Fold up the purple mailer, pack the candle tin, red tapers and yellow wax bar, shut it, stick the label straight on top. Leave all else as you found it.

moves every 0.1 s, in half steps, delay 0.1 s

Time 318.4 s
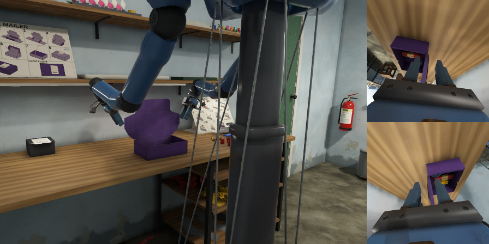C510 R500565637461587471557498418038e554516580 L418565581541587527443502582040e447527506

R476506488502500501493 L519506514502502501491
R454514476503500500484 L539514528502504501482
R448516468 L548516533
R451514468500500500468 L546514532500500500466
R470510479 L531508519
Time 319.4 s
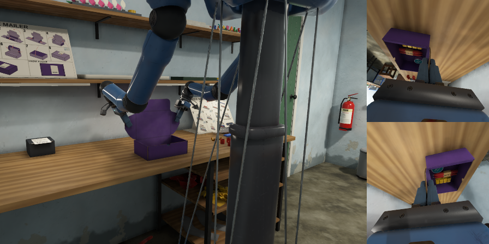C510 R489569630461588472557499418007e549518576 L429569588541588526444501583007e452527509

R506500484502552501500 L512500489502454501500
R510500477502560501500 L517500486502446501500
R507502477503560503500 L517500486503444500500
R503502476503562505500 L518500489504444501500
R501502477503562505500 L518500492504446501500
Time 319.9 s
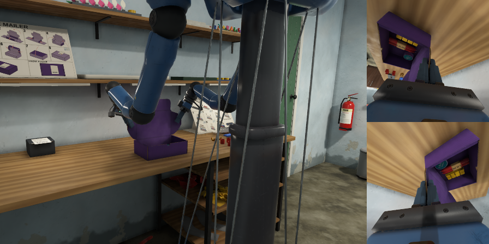C510 R491569626450587499507502400007e557535558 L432569585522587544412498548007e463539496

R500504476505562507500 L519502493504446501500
R498504475505560507500 L519502493507446501500
R495506475505560510500 L521502494509446502500
R495506475506560511500 L521502494509446502500
R494508476507560514500 L522504496510446501500
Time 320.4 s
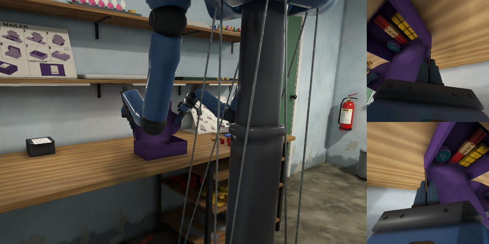C510 R491569620452583528455505411007e562543542 L436570583498584554400495503007e473545486

R491510477505560515500 L521504497513444500500
R490510478506560518500 L521504500513446500500
R491512479507556519500 L520504501514448499500
R500518482514534520500 L519504503517446499500
R509524481524510521500 L518504500518450500500
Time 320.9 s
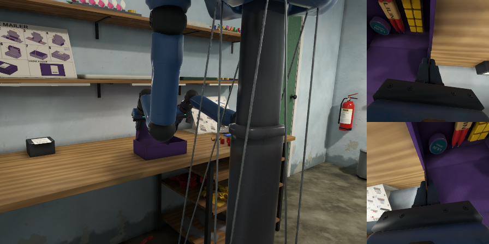C510 R489571614462570560415498448007e568548526 L442571583466576555414499448007e483548476

R513528482528500519500 L518508494523470507500
R513530482528500519500 L513514488528490516500
R510530485528498519500 L510518482530498521500
R508528488528496516517 L509518484528500519500
R507524492524496512500 L509518487526502519500
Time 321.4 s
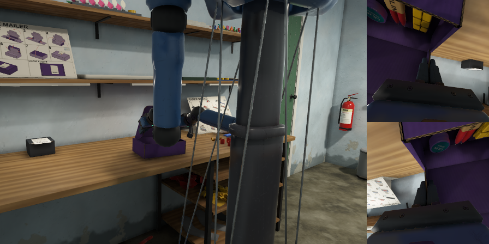C510 R492577610450543576416497446007e581550514 L446575579449554567422503437007e487550462

R507522495519496511500 L508518488524504521500
R505516497512498508500 L506518490521504518500
R501508498 L507516492517504514500
R500502500503500500500 L504512495511502509500
L501508498505500504500
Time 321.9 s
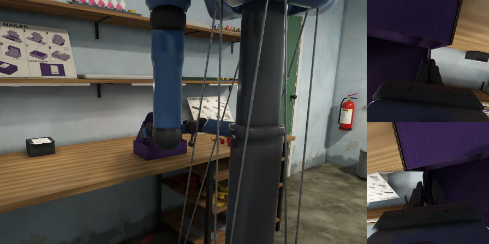C510 R493580609447532578417498444024e584550511 L448579577444533576420502440007e488549453

hold
R500500500 L500502500500500500500
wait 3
L500502500
hold
R499502502
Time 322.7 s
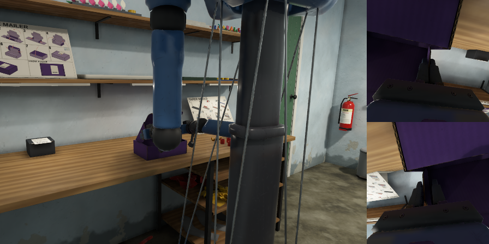C510 R493580609447532579417498444024e584550511 L448580577444532577420502441007e488549453

hold
hold
hold
R521488473
R539478446
R543474434
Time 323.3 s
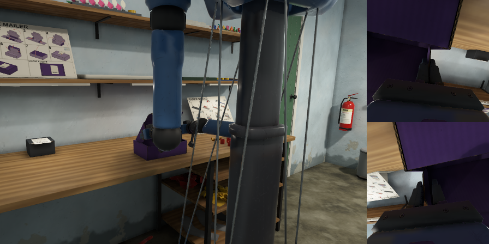C510 R494579607447532578417498444024e586549510 L448580577444532577420502441007e488549453

R541474440497500500500
R529482464483500504500
R515490489470498511500
R507492498463496513500
R507490498457496513503
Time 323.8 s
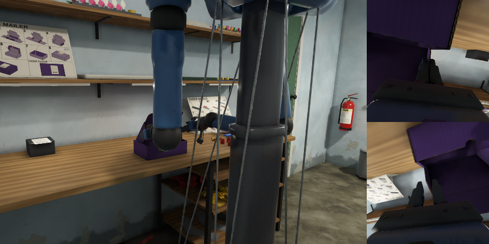C510 R504573595444541572418485445024e596547500 L448580577444532577420502440007e488549453

R508486494447496515500
R508484491439494519500
R509482489434494522500
R511478491431494522503
R510476488431494522500
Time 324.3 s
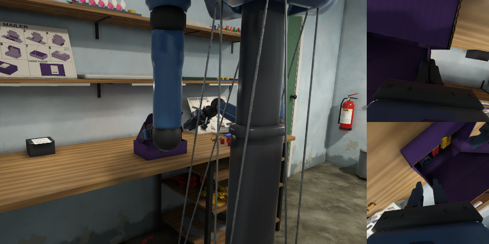C510 R506570593434561544425449458027e589548502 L448580577444532577420502441007e488549453

R510476488431494522500
R512474489429494521500
R512472492429494521500
R508472497429494521500
R503470505429494521504
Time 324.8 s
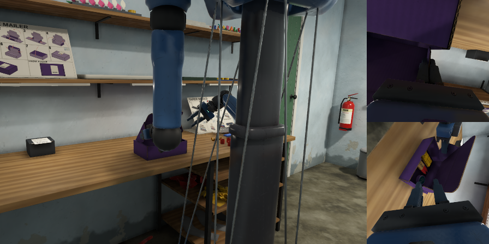C510 R509562590420560499440420498029e580550517 L448580577444532577420502441007e488549453

R492468522430494519500
R477466536433494519505
R466468539436494519500
R454478529446496517488
R434494503467498511500
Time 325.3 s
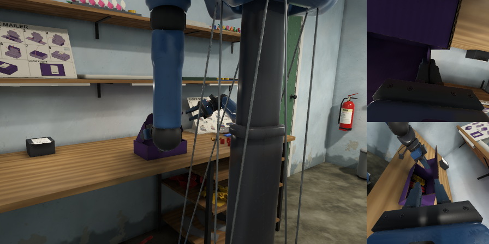C510 R506554596412530463454425548034e575546540 L448580577444532577420502440007e488549453

R429504484485500505466
R458504485494500500500
R487502494
hold
R500502500
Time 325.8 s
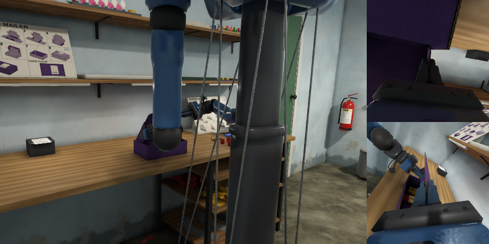C510 R493553595411519458457432559007e571544544 L448580577444532577420502441007e488549453

hold
hold
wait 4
L500502500500500500517
R497502500
hold
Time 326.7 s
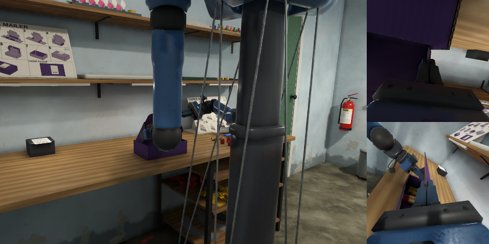C510 R493553595411519458457432559006e571544544 L448580577444531577420502440007e488549453

hold
hold
hold
L504494493
L523484467
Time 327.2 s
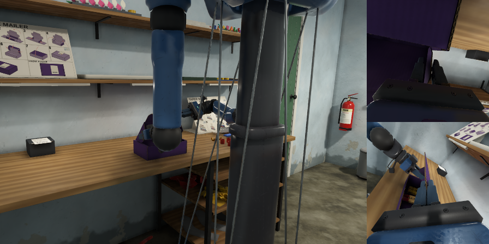C510 R493553595411519458457432559006e571544544 L448580577444532577420502440024e488549453

L540476445
L545474436
R501506496510500506500 L529474436
R509518487536500526500 L481478433
R513530479560500544500 L442484436
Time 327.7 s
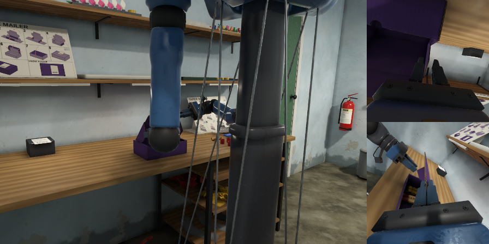C510 R494554595410518459461426554006e572545541 L456574561444532577420502441024e487546435

R511536481572500552500 L434488454497502500500
R510538485575500554500 L442488476496506502497
R508540491575500554500 L450490509495508503500
R504540495575500554500 L459492544490512505500
R500538500575500551500 L464492566486516507500
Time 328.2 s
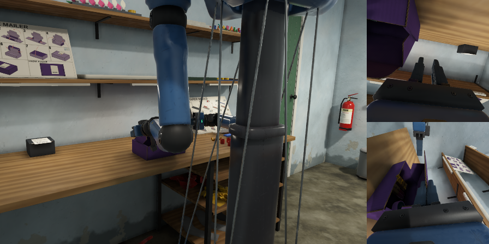C510 R497565590407497464505400493006e573546538 L440571555448534578417499445024e496546436

R499536504573500550500 L463492579485518505500
R498532506569500549500 L464492588483520507500
R495524506560502541500 L464494593481522507500
R495518506546502532500 L466494595481522507495
R497512503528500519500 L478500587477528509500
